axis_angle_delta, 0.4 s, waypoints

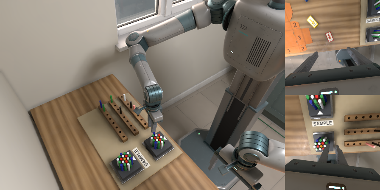R 549 -124 139, -1 0 -100, -21 -98 0, 26. L 529 295 272, 0 0 -100, 0 -100 0, 128. Base. Camera 944 355 1049, -39 -56 -73, -82 58 -1

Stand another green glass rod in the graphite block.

right position: 6.3 -17.1 0.0; rotation: -0.95 -0.03 -0.32 0.1
left position: 0.0 -0.1 0.0; rotation: 0.93 -0.37 -0.01 0.1
base: 0.0 0.0 0.0
